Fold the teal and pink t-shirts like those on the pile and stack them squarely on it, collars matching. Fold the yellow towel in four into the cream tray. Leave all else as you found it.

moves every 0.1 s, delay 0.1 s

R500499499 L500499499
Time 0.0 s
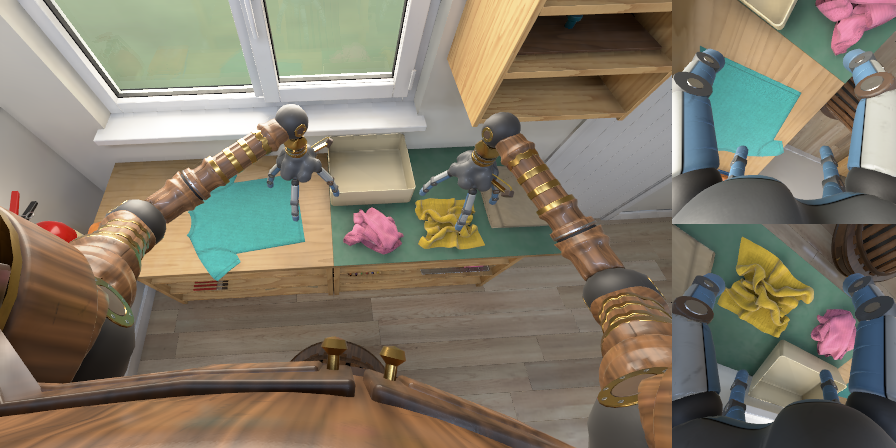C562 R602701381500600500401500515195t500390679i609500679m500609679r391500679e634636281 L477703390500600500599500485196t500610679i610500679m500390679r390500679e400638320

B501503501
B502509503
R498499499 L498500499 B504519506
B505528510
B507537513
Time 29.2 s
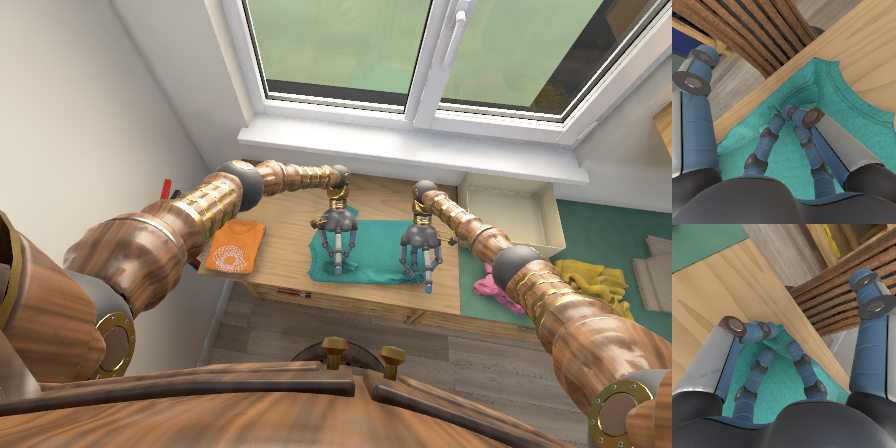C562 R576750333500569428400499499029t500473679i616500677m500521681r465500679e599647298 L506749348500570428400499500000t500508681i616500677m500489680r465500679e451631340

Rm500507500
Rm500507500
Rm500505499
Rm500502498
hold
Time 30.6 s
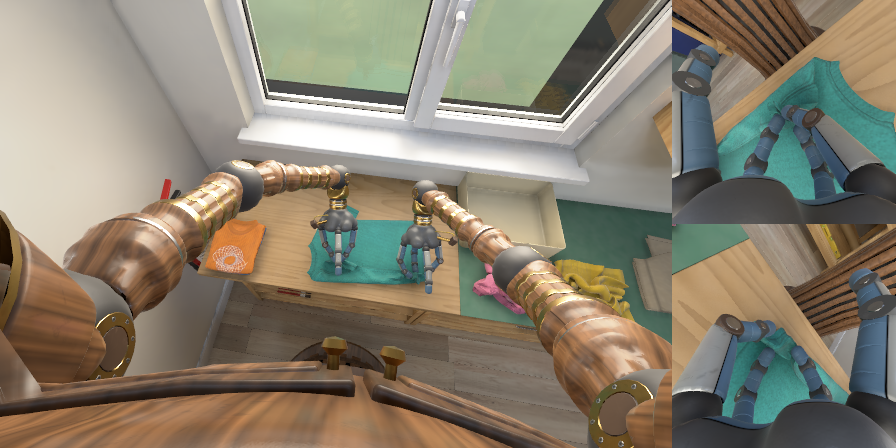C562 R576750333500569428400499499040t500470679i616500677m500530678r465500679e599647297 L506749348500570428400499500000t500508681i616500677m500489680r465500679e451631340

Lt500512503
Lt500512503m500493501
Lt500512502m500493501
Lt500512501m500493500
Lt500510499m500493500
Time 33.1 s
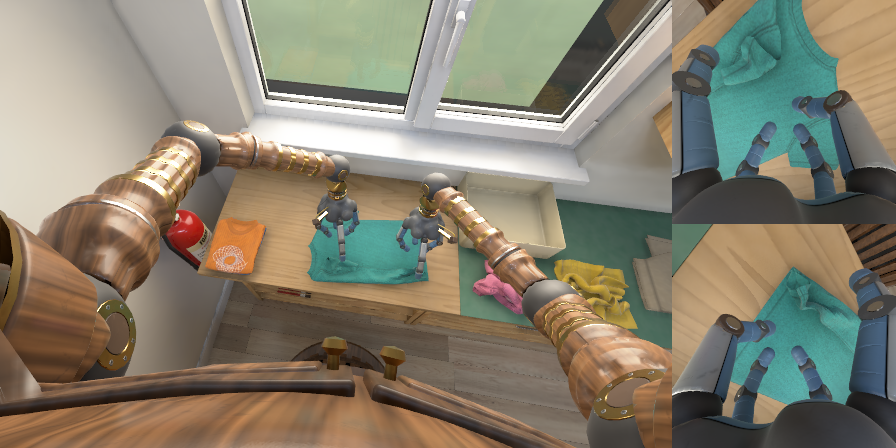C562 R576747357499597475401502513040t500470679i616500677m500530678r465500679e613652280 L506745371501597475401498485040t500530679i616500677m500470679r465500679e431613350

R500489513512505499500 L500490509512494501500e499483508
R500489512511505499500 L500491507510495501500
R500491508509504499500 L500493505509496501500
R500494506507503499500 L499494503507497501500
R500496503504502499500 L500496501
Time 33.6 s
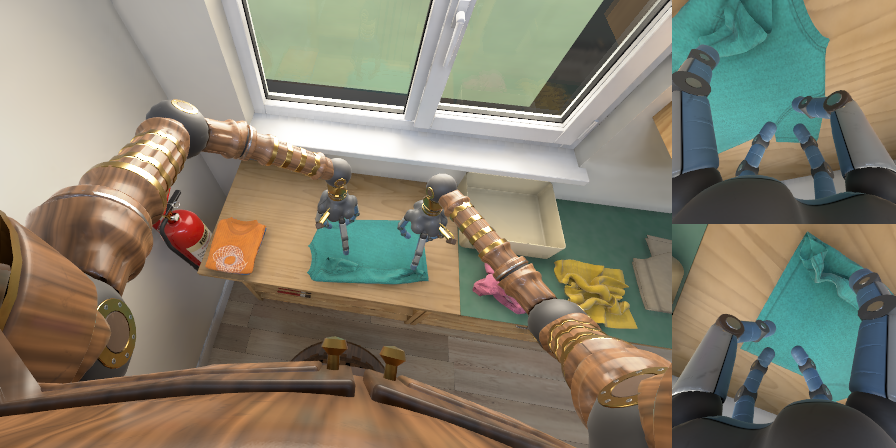C562 R577742365499600496403500524040t500470679i616500677m500530678r465500679e615655271 L506741378501600497403500475040t500530679i616500677m500470679r465500679e428604354

R500498500
hold
hold
R499499494500498500500 L500500489500501500500
R498500488500497500500 L500500477500503500500
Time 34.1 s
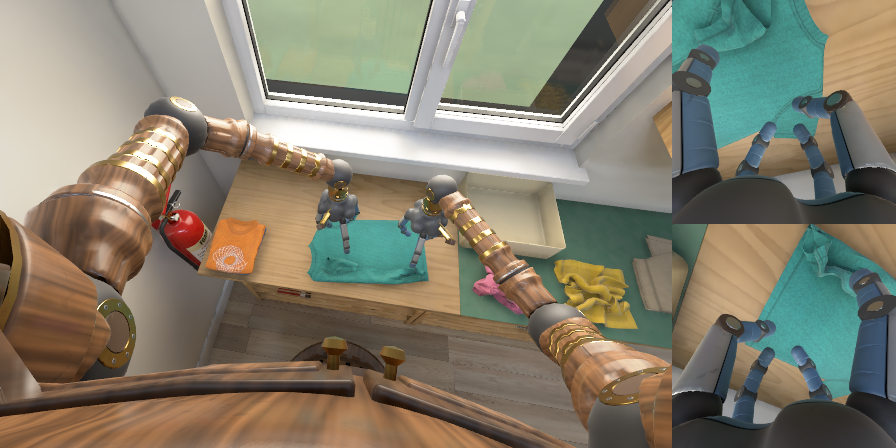C562 R577741366500600500403500525040t500470679i616500677m500530678r465500679e615655270 L506740378500600500404500473040t500530679i616500677m500470679r465500679e428604354

R498501481499496500500 L501501464499505500500e500501500
R497502474498494500500 L502503455499507500500e501502500
R497503470499493500500e506502484 L502506452499507500500e502506498
R497505468499493500500 L501508453498507500500e501511495
R496506467498493500500 L501509455498508500500e494523488
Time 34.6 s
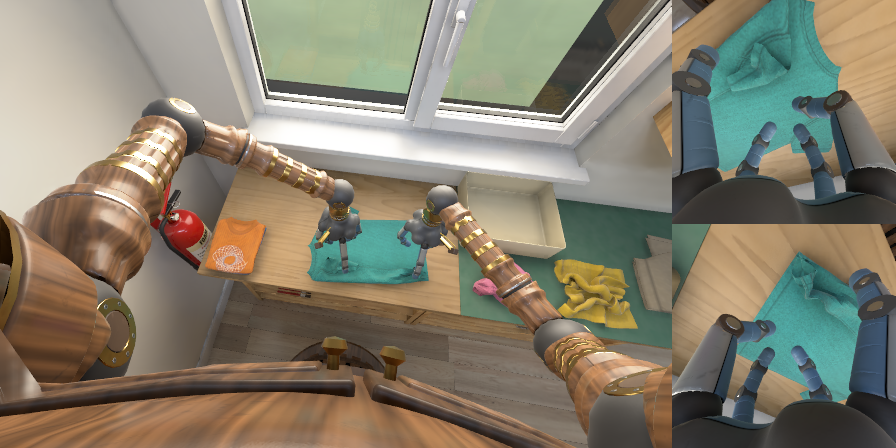C562 R576742355500600499401500516040t500470679i616500677m500530678r465500679e617657261 L507742359500600499401500483040t500530679i616500677m500470679r465500679e427604354

R495508465498493501500 L501511456499507500500e494526487
R495512462498493503500 L500515458499506500500
R496516460498493505500 L500517461498506500500
R497515467498494505500 L501515469498505500500
R498511477498496504500 L500512479499503500500
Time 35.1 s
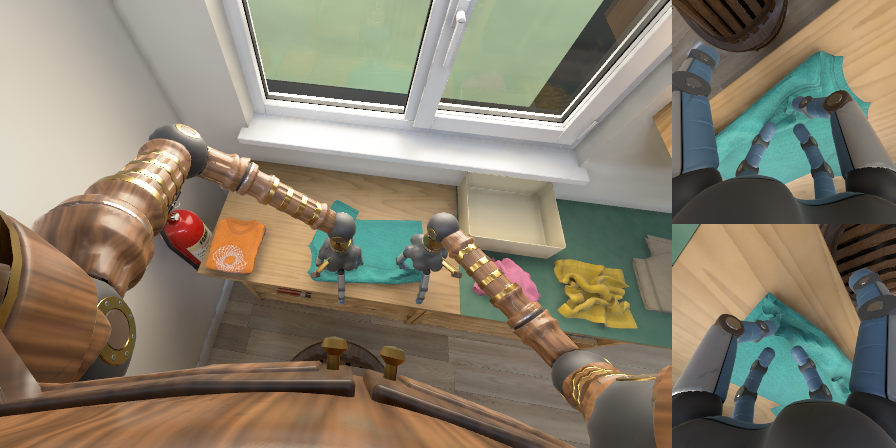C562 R573749336496600497400496502040t500470679i616500677m500530678r465500679e622658247 L508749336500600496400500496040t500530679i616500677m500470679r465500679e426615349

R498509490 L499509492
R499508499 L499508502
R499508505 L499508506
R500508507 L499508509
R500506507 L499506511
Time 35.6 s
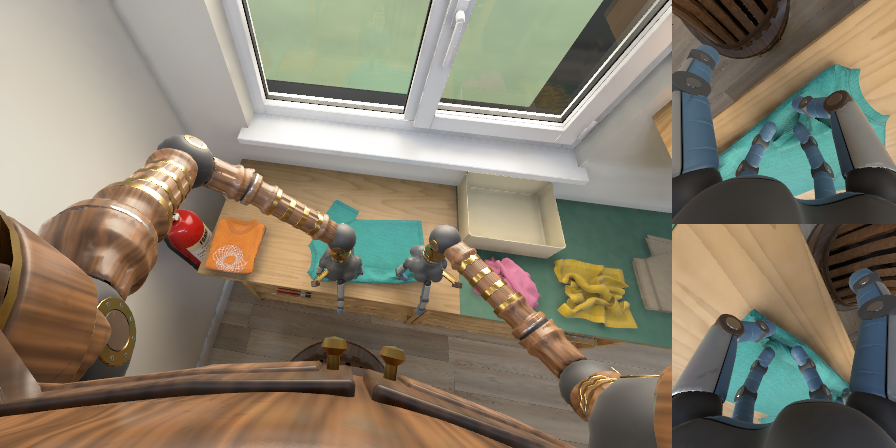C562 R573754331493600495400493499040t500470679i616500677m500530678r465500679e623657244 L508755332500600495400500499040t500530679i616500677m500470679r465500679e427619347

R502503508 L499503513e505497503
R504502509 L500501514e503497502
R504501510 L500500516e498504497
R505500510 L499500516e494509493
R505499510 L498500516e496506495
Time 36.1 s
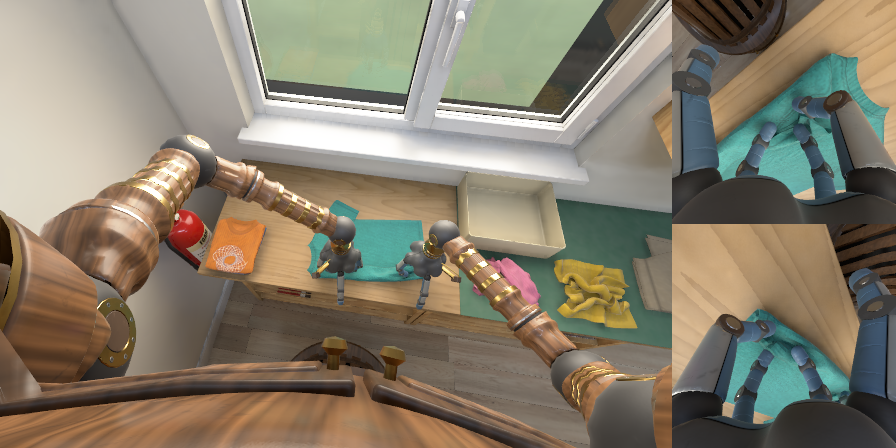C562 R574757336493600494400493499040t500470679i616500677m500530678r465500679e621658249 L508757340500600495400500499040t500530679i616500677m500470679r465500678e428620346

R505499510 L499500516
R505500510 L499500516
R505499510 L500499516
R505499511 L499499516
R505499512 L499500516
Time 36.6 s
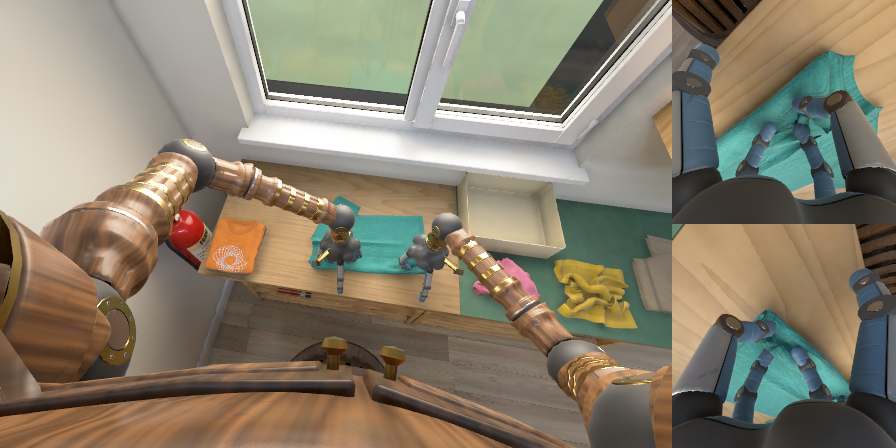C562 R577757342493600494400493499040t500470679i616500677m500530678r465500679e620657253 L508757350500600495400500499040t500530679i616500677m500470679r466500678e427621346

R505499511 L498500516
R505499511 L498499516
R505499511 L498499516
R504499511 L499499515e507497503
R504498511 L499499515
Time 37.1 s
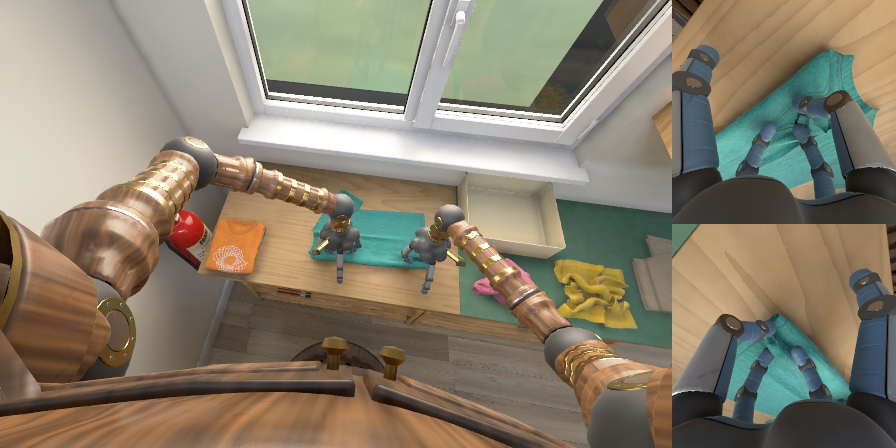C562 R580757349493600494400493499040t500471679i616500677m500530678r465500679e620656259 L507757359500600495400500499040t500530679i616500677m500470679r466500678e428620346

R503496510 L499496515
R503493510 L499494513
R502491509 L499492512
R502490508 L498491511
R501491506 L499492508
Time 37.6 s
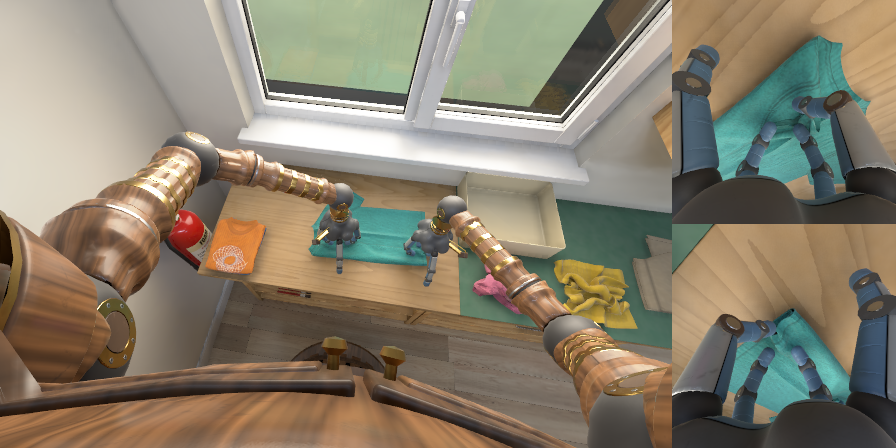C562 R583755355493600494400493499040t500470679i616500677m500530678r465500679e620654264 L507755367500600495400500499040t500530679i616500677m500470679r466500678e430618347

R501493504 L499494505
R500495501
L500498500
L500499499
hold
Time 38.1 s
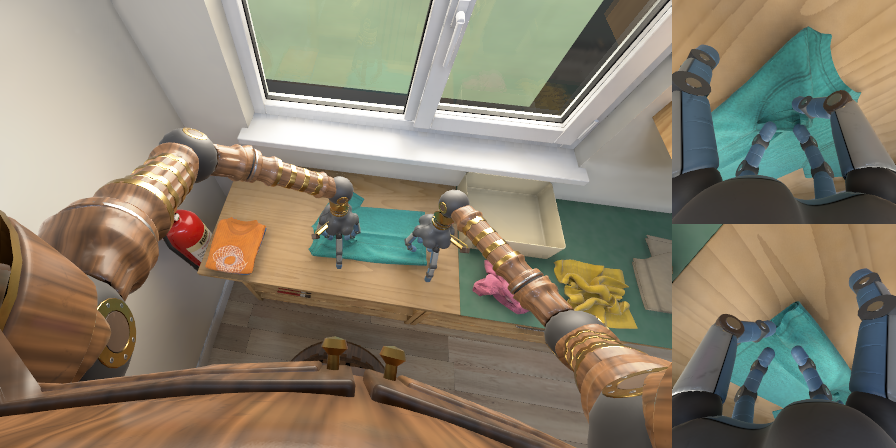C562 R583752357493600495400493499040t500470679i616500677m500530678r465500679e621653266 L507753370500600495400500499040t500530679i616500677m500470679r465500678e429617348

hold
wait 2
R499499499 L499498498500497500500t500497500i530500481m500503500r450500507
R498498498501500499500 L499496498501493500500t500491500m500508500r389500479
R496497497501501498500 L499494497501489500500t500488500m500511500e497499501
R495496497 L498493496501486500500t500489500m500512500e496499501
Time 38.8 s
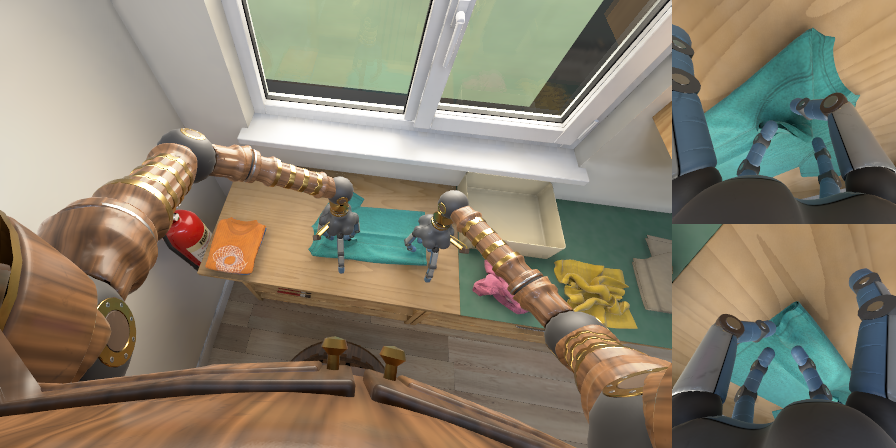C562 R582751357494600495400494499040t500470679i616500677m500530678r465500679e621654265 L507751369500600496401500489025t500521679i643500660m500476679r372500670e428616348

R495496497500501498500 L498493497502484500500t500496498m500506498r483500488
R495496497500501498500 L498493497502483500500t500488494i496500504m500517491r500500501
R495497497501501498500 L498494495501483501500t500499500i501500499m500501500r499500499
R495497497501501498500 L498495496501482501500t500493497i498500502m500510495r501500501
R495498496500501498500 L499496496501482500500t500488492i496500504m500518488r504500503e496504496
